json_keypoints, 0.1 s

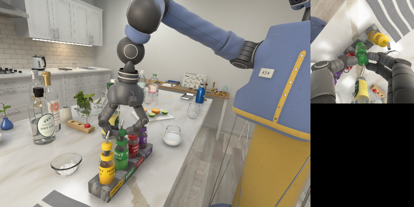R 829 -91 165, 5 -6 -100, 99 -14 6, 19, tips 0 -22 157, 15 19 160, -15 20 161. Base. Camera 967 364 423, -46 -84 -29, -88 46 9
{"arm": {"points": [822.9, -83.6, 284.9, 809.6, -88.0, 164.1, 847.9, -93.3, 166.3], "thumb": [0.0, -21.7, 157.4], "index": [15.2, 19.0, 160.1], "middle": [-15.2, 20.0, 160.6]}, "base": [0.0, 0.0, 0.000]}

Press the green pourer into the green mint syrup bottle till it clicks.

{"arm": {"points": [823.2, -83.6, 285.6, 817.1, -89.0, 165.3, 840.7, -92.2, 166.6], "thumb": [0.0, 2.0, 141.9], "index": [15.2, -2.2, 147.3], "middle": [-15.2, -2.0, 148.5]}}
